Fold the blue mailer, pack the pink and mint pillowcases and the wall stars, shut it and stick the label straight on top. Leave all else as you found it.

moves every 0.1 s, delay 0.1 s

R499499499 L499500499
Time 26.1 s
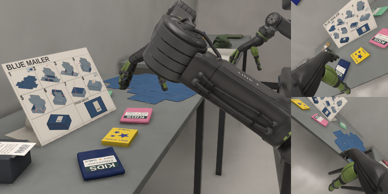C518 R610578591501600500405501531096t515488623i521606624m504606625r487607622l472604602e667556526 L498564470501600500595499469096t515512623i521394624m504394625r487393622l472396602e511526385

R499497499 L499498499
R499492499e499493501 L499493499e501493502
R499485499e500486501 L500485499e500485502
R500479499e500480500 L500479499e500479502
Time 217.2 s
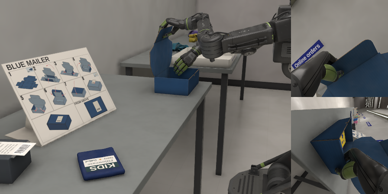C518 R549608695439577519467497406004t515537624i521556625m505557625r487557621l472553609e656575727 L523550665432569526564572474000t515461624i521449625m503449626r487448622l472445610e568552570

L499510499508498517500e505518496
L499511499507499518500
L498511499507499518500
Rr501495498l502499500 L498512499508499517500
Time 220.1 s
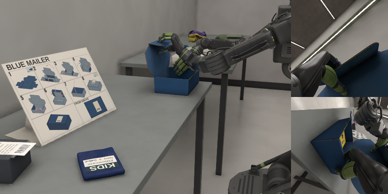C518 R549608695439577519467497406004t515537624i521556625m505556625r488557621l472554609e656576727 L519557666406499535499600500044t507513622i521451623m504456619r490458615l479459602e575568573

R500497499t500502500i500499500m500499500r500499500l500499500 L513493495498500493500t508487503
R500496499t500498500i500502500m500502500r500502500l500502500 L521487492497500490500t507484502l495489506
R501496500t500497500i500504500m500504500r500504500l500503500 L523483490497499489500t502489500e497495485
R502487500499501500500t500492499i500509499m500508499r500508500l501511500 L522483487496500488500t501491500e496493485
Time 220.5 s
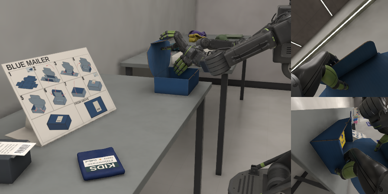C518 R549607695439577519467497406008t515535625i521558626m505558626r488558621l472554609e656575727 L525554664407511535510599496043t515498625i521434625m504446625r488446621l473447609e574567568

R502469500498501498500t500490499i500511499m500510499r500510500l500511500 L520482481496500487500t500485500e496492481
R502461502495502495500t500493500i500507500m500507500r500507500 L519483476495500487500t500480500e497491479
R503469504492505491500l500507500 L518483475495500487500m500489500r500490500l500485500e497489480
R505483506489506488500 L515485475495500486500e497488482
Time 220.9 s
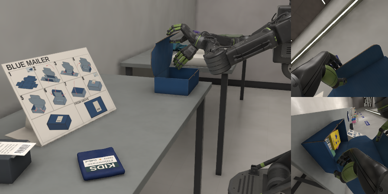C518 R549595696443581516464494407027t515526624i521568625m504568625r488568621l472566609e653570730 L534547656411531534529595489025t515480625i521433625m504446625r488445622l472447609e572563559

R505488507488506487500 L511487475495500486500m500489500e497487483
R504490507488507487500 L506488474495500486500r500494500l500494500e497484482
R504493506488507488500 L500490474495500486500t500499500l500497500
R504494507488507488500 L495492474495499486500
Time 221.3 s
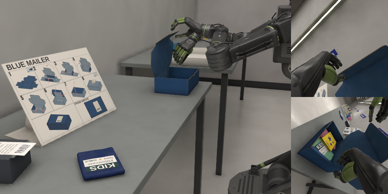C518 R552591699461592506453485413027t515526624i521568625m504568625r488568621l472569610e650567730 L537543645420552531548586482026t515474625i521433625m504433625r488434622l472431609e571557550

R505495507488506488500 L491494473494499486500
R504495507488506488500 L489494473494500486500
R504496507488506488500 L489494474495500486500
R505496508488507487500 L488495474496500486500e503481479
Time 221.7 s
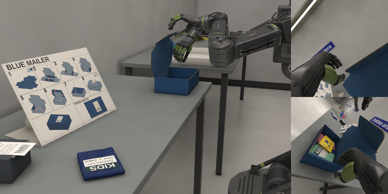C518 R554590701478597491441480422027t515526624i521568625m504568625r488568621l472569610e648565730 L533541633433570525565572475026t515474625i521433625m504433625r487432622l472430609e572550541

R505496508489507487500 L488498476497501486500
R505496508489506488500 L487499479498501486500
R505496508488506488500 L485502481499501485500
R504496508488507488500 L484504483500501485500
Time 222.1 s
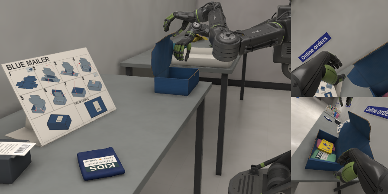C518 R557589704495597475430478432027t515526624i521568625m504568625r488568621l472569610e646563729 L528541623450583523578555471025t515474625i521433625m504433625r487432622l472430609e573545533

R504496508488508489500 L484505484501501485500
R504496509488508489500 L484505485502502486500
R505496511489508488500 L484506486502502486500
R504495511489509489500 L483507486502501486500
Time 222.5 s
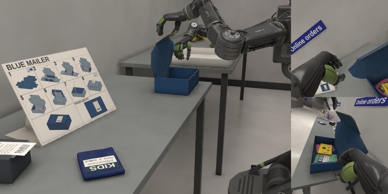C518 R558587708507590457419480445027t515526624i521568625m504568625r488568621l472569610e644562729 L521544617470592525588537470025t515474625i521433625m504433625r488432622l472430609e575543530

R504494512489510490500 L483507488503502486500
R504493514489511490500 L484508489505502486500
R503491516490513491500 L485510492507502487500
R502490518492514493500 L486511495508502489500
